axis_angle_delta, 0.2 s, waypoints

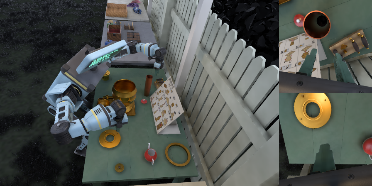R 469 -323 220, -1 0 -100, 83 55 0, 0. L 598 330 261, 0 0 -100, 20 98 0, 38. Base. Camera 689 -963 1155, -13 73 -67, 96 25 9

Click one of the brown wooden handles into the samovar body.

right position: 0.1 0.0 0.0; rotation: -0.21 -0.84 0.51 0.9
left position: 0.4 6.3 -2.0; rotation: 0.00 0.00 1.00 11.0
base: 0.0 0.0 0.0
